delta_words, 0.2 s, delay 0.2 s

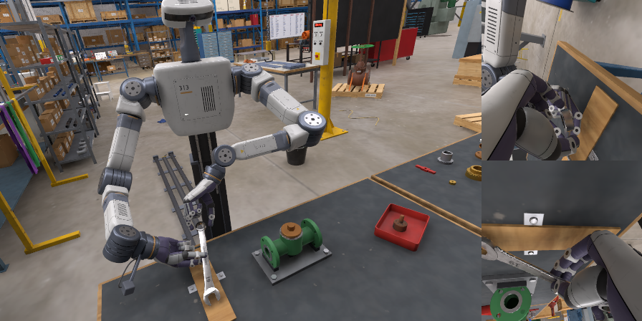R -160 568 529, 99 10 9, -13 88 45, 0, tips 14 39 124, 23 53 125, 6 54 124, -10 43 56, -22 42 51. L -171 523 615, 10 85 -52, 98 -1 18, 27, tips 15 -18 124, 15 -76 125, 7 -43 74, -10 -40 66, -21 -39 59. Base. Camera 1492, -4 45 89, 100 9 0

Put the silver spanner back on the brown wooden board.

R right 0 tipaway 0t509545471i494474486m499481488r500500500l501500501 L right 0 close 12t500493500i500510500m500500500r500500500l500500500 B500500500
